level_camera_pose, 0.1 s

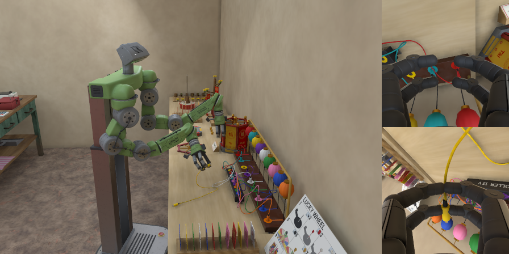R 75 864 1677, 36 64 -68, 45 52 73, 0, tips 18 -7 130, 18 5 130, -18 11 128, -18 -11 129. L 202 838 2111, 15 99 1, 19 -4 98, 21, tips 18 18 131, 18 -19 131, -18 -18 131, -18 18 131. Base. Camera 1019, 0 34 94, 100 0 0
R519716669536564432545552573000t500500500i500500500m500500500r500500500 L551709778515599501519496598021t500500500i500500500m500500500r500500500 B500500500

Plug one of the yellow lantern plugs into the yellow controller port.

R526716675547555431518570569000t500522480i500467467m500469474r500531474 Li500499500
